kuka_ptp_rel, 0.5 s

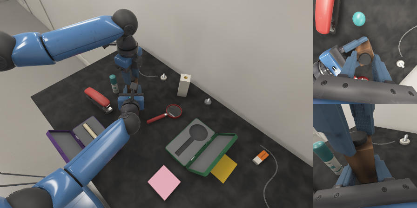R joints -5 12 70 67 -38 104, 654 -38 38, 70 63 -34, 67 -74 0, 44. L joints -24 51 44 0 -96 -59, 650 -42 113, 0 0 -100, 99 12 0, 38. Torso joints 727. Base. Camera 333 -415 619, 46 35 -82, 64 -77 3

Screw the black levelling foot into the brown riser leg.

R: GRIP(34.9)
L: PTP_REL {A1 0.04, A2 0.12, A3 -0.16, A4 0.05, A5 0.02, A6 60.73}
